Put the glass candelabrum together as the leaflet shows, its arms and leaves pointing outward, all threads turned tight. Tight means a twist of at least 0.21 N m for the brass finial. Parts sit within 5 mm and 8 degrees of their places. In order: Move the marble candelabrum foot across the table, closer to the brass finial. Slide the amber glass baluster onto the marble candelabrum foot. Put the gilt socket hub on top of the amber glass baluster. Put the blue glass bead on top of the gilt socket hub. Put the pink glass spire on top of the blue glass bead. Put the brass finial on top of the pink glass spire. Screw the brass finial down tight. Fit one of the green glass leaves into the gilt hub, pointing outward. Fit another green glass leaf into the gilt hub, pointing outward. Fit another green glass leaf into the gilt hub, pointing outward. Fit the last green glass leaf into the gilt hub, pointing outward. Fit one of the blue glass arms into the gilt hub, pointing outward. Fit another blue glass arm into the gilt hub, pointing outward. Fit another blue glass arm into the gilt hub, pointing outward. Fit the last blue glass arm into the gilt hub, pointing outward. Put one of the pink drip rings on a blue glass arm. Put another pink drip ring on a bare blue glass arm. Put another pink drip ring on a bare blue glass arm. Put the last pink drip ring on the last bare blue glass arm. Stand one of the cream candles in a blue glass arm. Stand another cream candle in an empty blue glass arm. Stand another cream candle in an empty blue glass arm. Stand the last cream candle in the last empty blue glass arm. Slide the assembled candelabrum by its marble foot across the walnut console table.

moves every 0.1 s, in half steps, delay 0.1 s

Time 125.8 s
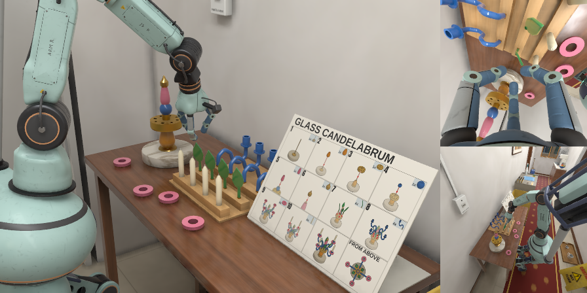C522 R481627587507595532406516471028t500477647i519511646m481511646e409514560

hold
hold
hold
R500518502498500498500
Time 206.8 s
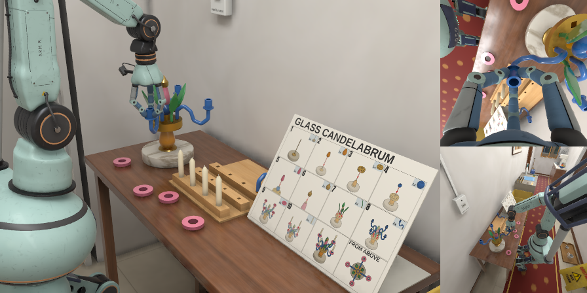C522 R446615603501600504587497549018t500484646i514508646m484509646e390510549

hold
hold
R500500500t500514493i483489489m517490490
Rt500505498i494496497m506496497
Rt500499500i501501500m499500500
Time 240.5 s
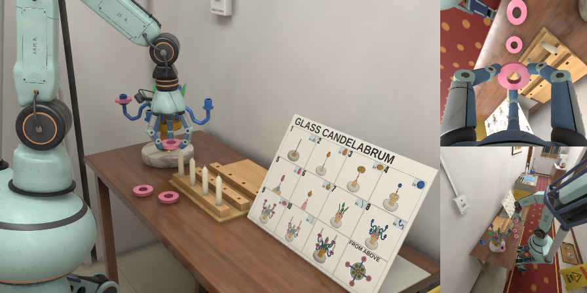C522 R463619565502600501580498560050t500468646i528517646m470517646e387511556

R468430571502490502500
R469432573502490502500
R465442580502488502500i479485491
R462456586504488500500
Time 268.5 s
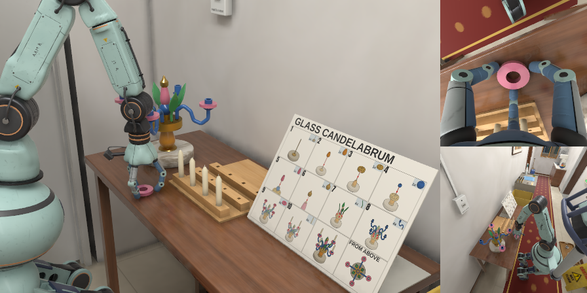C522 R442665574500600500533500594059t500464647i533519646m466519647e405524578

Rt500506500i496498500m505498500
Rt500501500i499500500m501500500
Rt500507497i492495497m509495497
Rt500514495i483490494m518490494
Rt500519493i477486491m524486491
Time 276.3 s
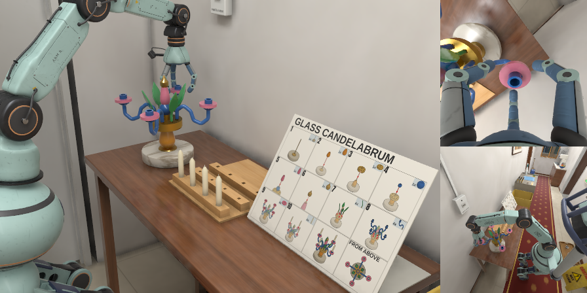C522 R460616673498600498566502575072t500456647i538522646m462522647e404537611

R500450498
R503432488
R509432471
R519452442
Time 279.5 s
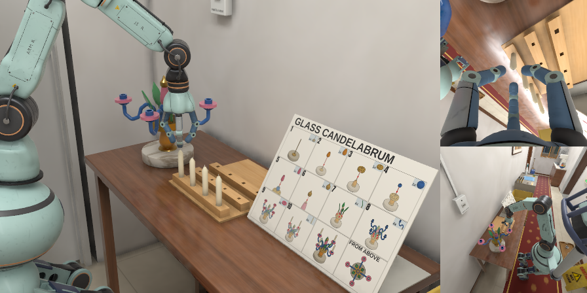C522 R469632586500600500589500454032t500476647i521512646m480512647e398520578

R500542500
R500554500500500498500
R500554500t500505500i496498500m504497500
R498542500
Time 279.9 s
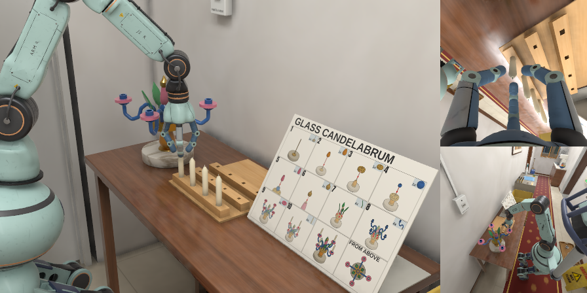C522 R469642586501600500589499454030t500477647i520512646m480512647e403522579

R500528500t500505500i496498500m505497500
R500514500t500505500i496498500m505497500
Rt500505500i496498500m505498500
Rt500505500i496497500m505497500
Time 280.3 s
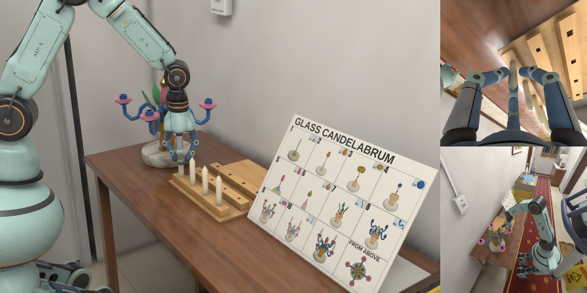C522 R469646586502600500589499454018t500484647i515509647m486508647e405524580

R500500500t500505500i496497500m505497500
Rt500500499i496497500m501499500
R500502500t500499500i498499500
Rt500508496i492496495m510494494
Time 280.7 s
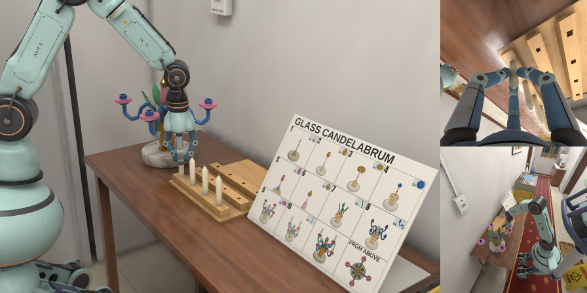C522 R469646586502600500589498454014t500484647i513507647m487507648e405524580

Rt500515493i486492491m518490489
Ri486492491
Rm516490490
hold
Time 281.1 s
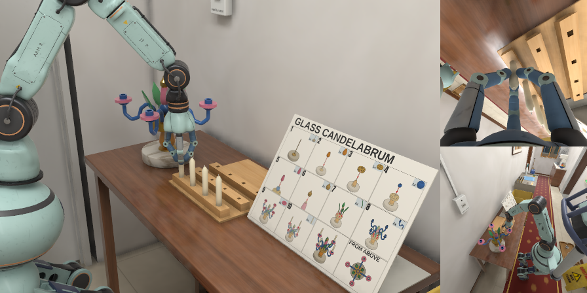C522 R469646586502600500589499454010t500487646i512507646m489507647e405524580

hold
R500482500m516489490
R502462502
R509454511
R516456525
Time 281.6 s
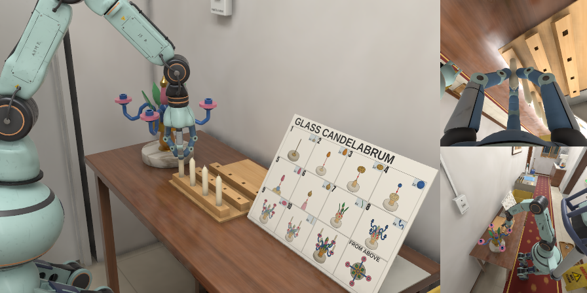C522 R470640587502600500589498454010t500487646i512507646m489507647e402522579

R524458540500498500500
R527454552500494500500
R517442557500484500500
R506426560500472500500
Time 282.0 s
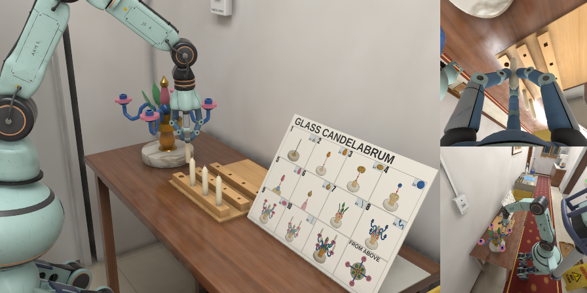C522 R474629597502600500591498459010t500487646i512507646m489507647e400522581

R496418561500466502500
R491418559500466502500i485491491m516488490
R493418559500466502500t500515492i483490489m518487488
R491416559500464502500t500517491i481489487m520486486
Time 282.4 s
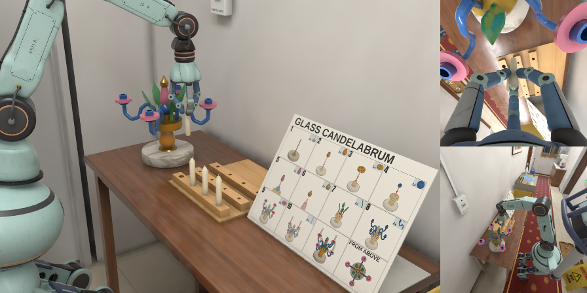C522 R473613609501600500598499481010t500487646i512506646m489507647e396520582

R491416557500464502500i480489487m521486485
R491416559500466502500
R492418561500464502500i481489487m521485485
R490424567498462502500
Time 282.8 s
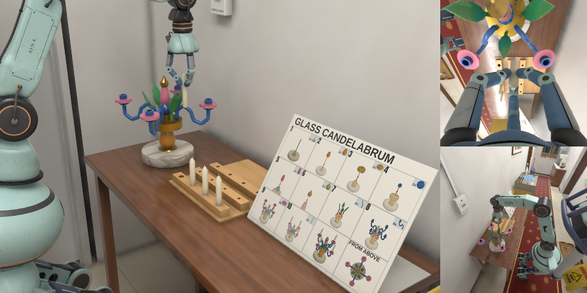C522 R470592623501600499599499511010t500487646i511506646m489507647e393519585

R489436575498460502500
R488450585500458502500
R487470596500458502500
R485492600500458502500
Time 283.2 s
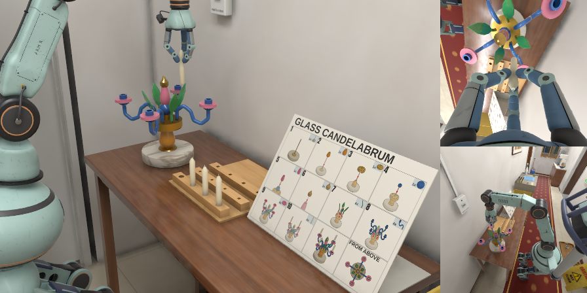C522 R467581641500600498591501541010t500487646i511506646m489507647e397523592

R483512602500460504500
R485524598502464504500
R485528596502466502500
R486528590502468502500
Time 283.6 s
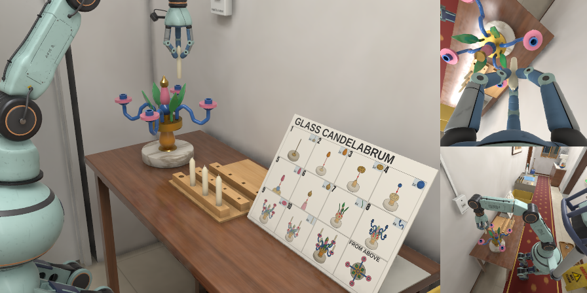C522 R463584663499600498576502565010t500487646i511506646m489507647e402532604

R490522567502476502500
R494516545500484500500
R496508522500490500500t500515492i484490490m518487488
R497504510t500513494i487492493m515488491
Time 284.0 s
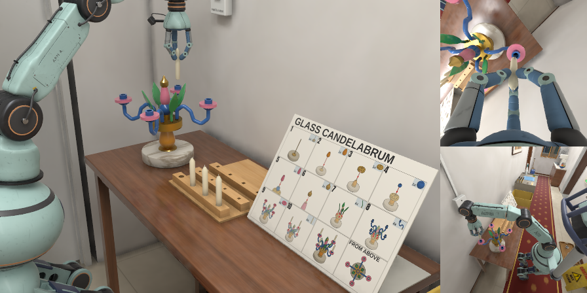C522 R462588673498600497567503575010t500487646i511506646m489507647e405538611

R500500502502500500500m515488490
Ri487492492
hold
hold
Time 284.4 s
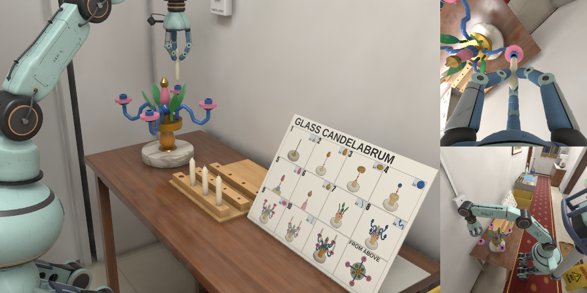C522 R461588674498600498566502575010t500487647i511506646m489506647e405538611

hold
R500510500498500500500
R500518502
R500520504498500500500
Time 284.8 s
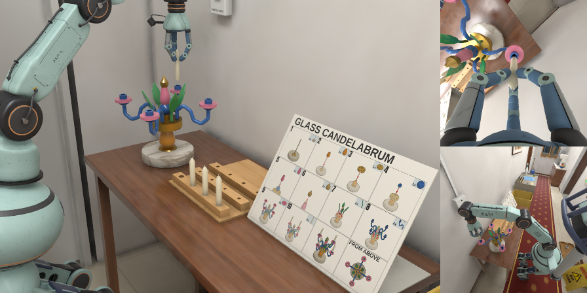C522 R461590674498600497566503575010t500486647i511506646m489506647e405538612

R498518502498500500500
R498514500
R500510500
R500508500
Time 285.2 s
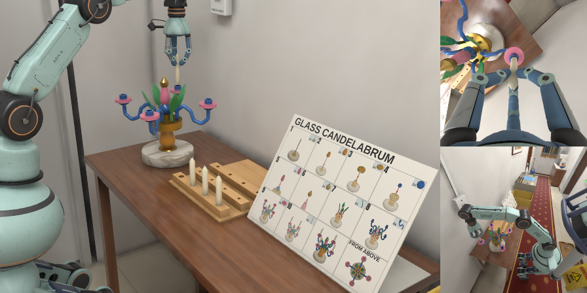C522 R461593674498600496566504575010t500486647i511506646m489506647e405539612

R500508500
R500504500
hold
hold
R500488500
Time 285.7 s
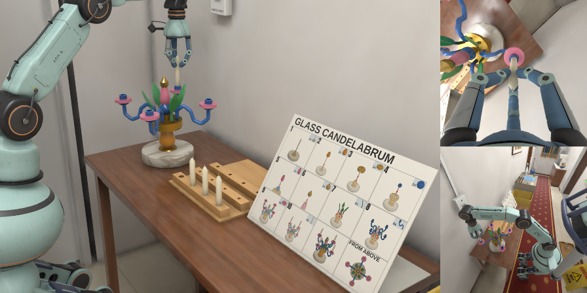C522 R461594674498600496566504575010t500486647i511506646m489506647e405539612

R500478500
R500482500
R500492500
hold
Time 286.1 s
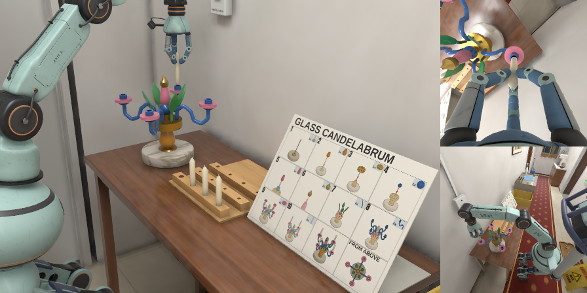C522 R461591674498600496566504575010t500486647i511506646m489506647e405539612

hold
hold
R500506502498500498500
R498512502496500498500i488491492m515488490
R498512502
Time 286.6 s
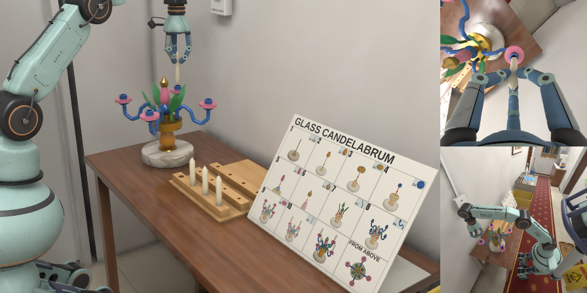C522 R461592675499600495566504575010t500486647i511506646m489506647e405539613

R500510500
R500508500
R500508500
hold
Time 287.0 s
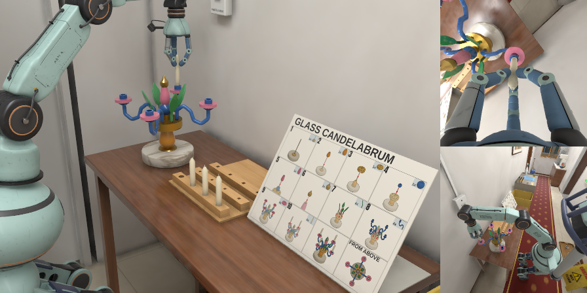C522 R461594675499600495566505575010t500486647i512506646m489506647e405539613

hold
hold
hold
R500506500
R500514498
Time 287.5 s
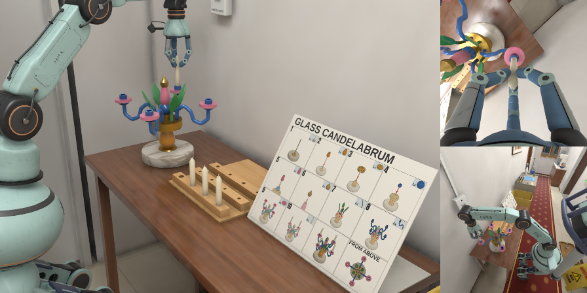C522 R461594675499600495566505575010t500486647i512506646m489506647e405539613

R500516498
R500516500t499514493i488492493
R500516500
R498516500
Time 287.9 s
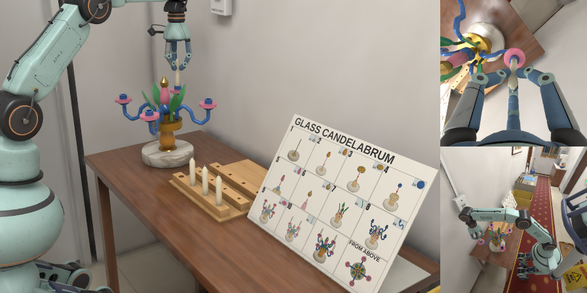C522 R461598674499600495566505575010t500486647i512506646m489506647e405539612

hold
R500502500
hold
hold
Rt499511495i491494495m511491493
